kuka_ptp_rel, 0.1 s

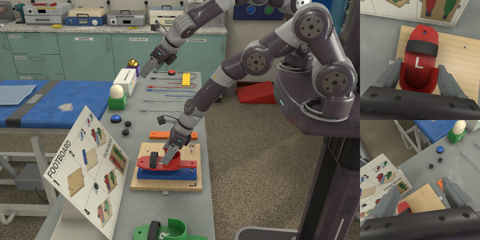R joints -22 20 43 56 -44 38 -107, 624 -60 1193, 59 -22 -78, -35 -94 0, 91. L joints -15 32 87 26 -45 12 -120, 548 98 916, 47 3 -88, 6 -100 -1, 73. Torso joints 862. Base. Camera 405 993 1571, 9 -87 -49, -99 -10 0

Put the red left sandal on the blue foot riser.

L: PTP_REL {A1 0.19, A2 0.02, A3 0.17, A4 -0.08, A5 -0.15, A6 -0.16, A7 0.00}
L: GRIP(63.3)
